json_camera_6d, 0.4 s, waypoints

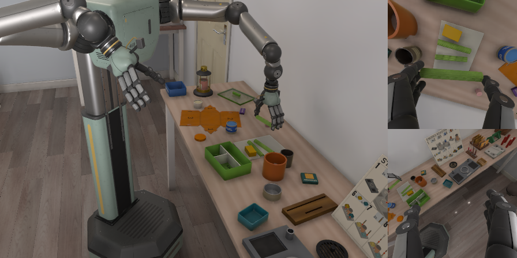R -122 -111 992, 65 72 25, -27 53 -80, 126, tips 0 -75 145, 23 74 147, 0 74 147, -23 74 147. L 330 -43 1560, -1 86 51, -54 -43 72, 120, tips 0 68 145, 23 -63 147, 0 -69 146, -23 -63 147. Base. Camera 903, 1 -86 -51
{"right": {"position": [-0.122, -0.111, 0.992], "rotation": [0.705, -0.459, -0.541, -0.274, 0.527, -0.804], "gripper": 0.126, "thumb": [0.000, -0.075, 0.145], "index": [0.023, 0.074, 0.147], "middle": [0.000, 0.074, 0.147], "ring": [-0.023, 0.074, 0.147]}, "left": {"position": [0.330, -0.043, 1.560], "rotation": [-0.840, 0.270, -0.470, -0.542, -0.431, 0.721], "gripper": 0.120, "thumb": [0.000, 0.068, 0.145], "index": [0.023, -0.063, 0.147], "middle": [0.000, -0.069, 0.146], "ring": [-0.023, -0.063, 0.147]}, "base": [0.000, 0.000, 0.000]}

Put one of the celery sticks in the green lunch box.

{"right": {"position": [-0.122, -0.111, 0.992], "rotation": [0.705, -0.458, -0.541, -0.275, 0.527, -0.804], "gripper": 0.126, "thumb": [0.000, -0.075, 0.145], "index": [0.023, 0.074, 0.147], "middle": [0.000, 0.074, 0.147], "ring": [-0.023, 0.074, 0.147]}, "left": {"position": [0.251, -0.014, 1.509], "rotation": [-0.871, 0.239, -0.430, -0.492, -0.451, 0.745], "gripper": 0.106, "thumb": [0.000, 0.068, 0.146], "index": [0.023, -0.064, 0.146], "middle": [0.000, -0.065, 0.147], "ring": [-0.023, -0.065, 0.147]}, "base": [0.000, 0.000, 0.000]}
